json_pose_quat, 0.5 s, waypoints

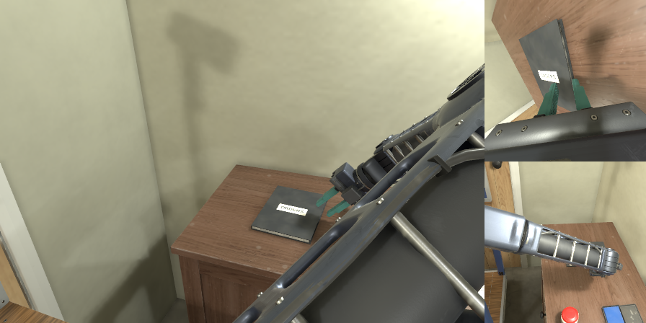R 242 764 846, -64 5 -77, 77 -5 -64, 28. Camera 309 8 1366, -32 83 -46, 94 35 -3
{"arm": {"position": [0.242, 0.764, 0.846], "rotation": [0.250, -0.687, -0.641, 0.232], "gripper": 0.028}}

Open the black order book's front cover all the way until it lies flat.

{"arm": {"position": [0.229, 0.766, 0.828], "rotation": [0.251, -0.687, -0.641, 0.233]}}
